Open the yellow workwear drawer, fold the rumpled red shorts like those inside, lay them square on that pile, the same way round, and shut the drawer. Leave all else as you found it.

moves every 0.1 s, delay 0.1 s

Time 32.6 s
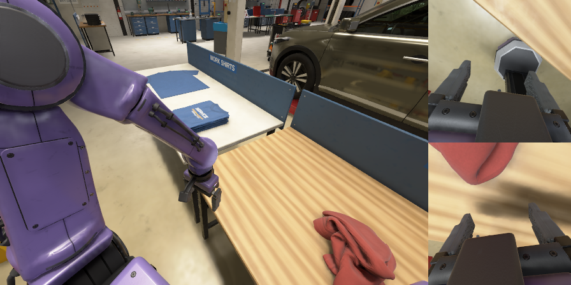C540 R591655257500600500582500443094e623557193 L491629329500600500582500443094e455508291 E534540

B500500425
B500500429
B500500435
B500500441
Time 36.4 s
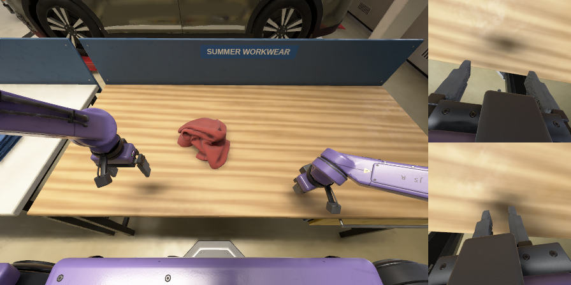C555 R578648305507599512594489531030e630554251 L435624309500600500600500499094e427503258 E500554

R544497490505484493500e450408507
R545496489505484494500e446423509
R544497488505483494500e453446507
R545498486506483495500e464463503
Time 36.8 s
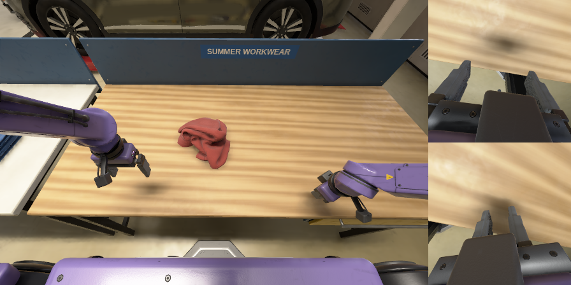C555 R595648301512597521583479551030e617527251 L435624309500600500600500499094e427503257 E500554

R545499485506483495500e474477501
R540500484505484495500e484486500
R534501485504486495500e492493499
R529501485503487495500e497497499
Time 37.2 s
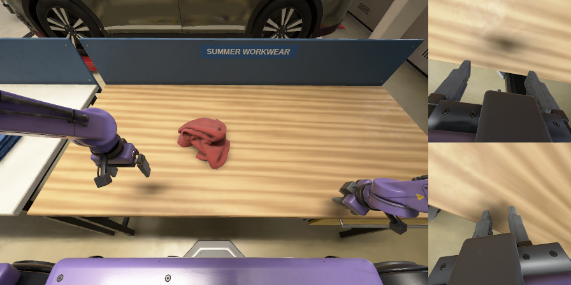C555 R610647296512594530570470565030e606517251 L435623309500600500600500499094e427503258 E500554

R528502485503488496500e500500498
R527503485503488496500e503501498
R527504484504487496500e505504498
R528506482505486495500e509507497
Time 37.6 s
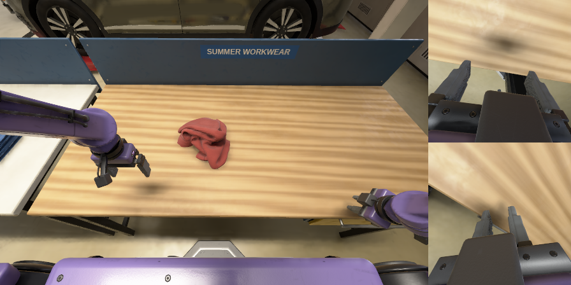C555 R620648291512593536558464573030e606516250 L435624309500600500600500499094e427503258 E500554

R530508478505484495500e512510496
R530511475505483495500e515514499
R529514474505482495500e516517505
R524517474505482495500e517522513
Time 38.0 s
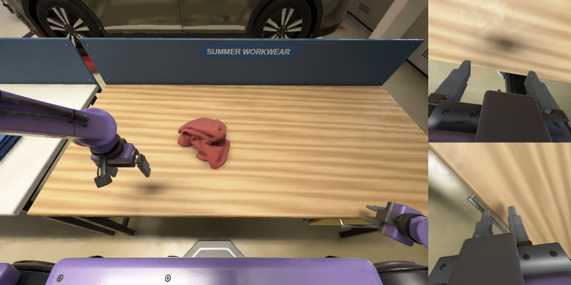C555 R629651284511590543543457579030e610519249 L435624309500600500600500499094e427503258 E500554

R520520476505482494500e519526517
R515523478505482494500e521531517
R511526480505482494500e522535514
R506529484505482494500e522538509
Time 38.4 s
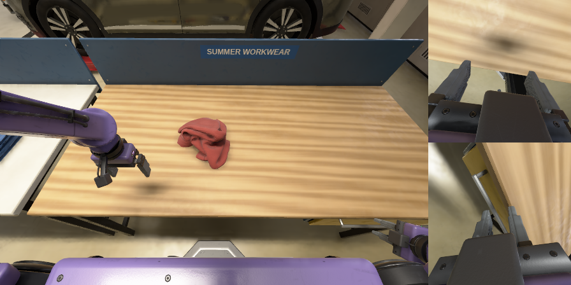C555 R637659274505586551520449584030e617528254 L435624309500600500600500499094e427503258 E500554

R502528489505484494500e520536504
R500520494504489496500e513524502
Re506512500
hold
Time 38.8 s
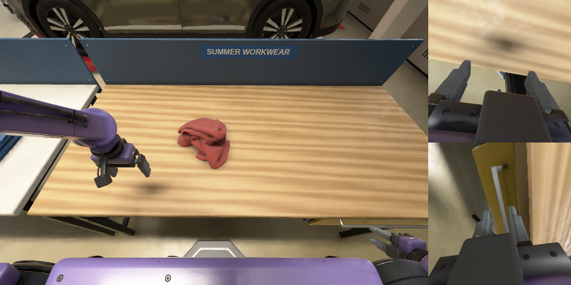C555 R638668271501583556501444583030e624540256 L435624309500600500600500499094e427503258 E500554

hold
hold
R501510507
R501520514
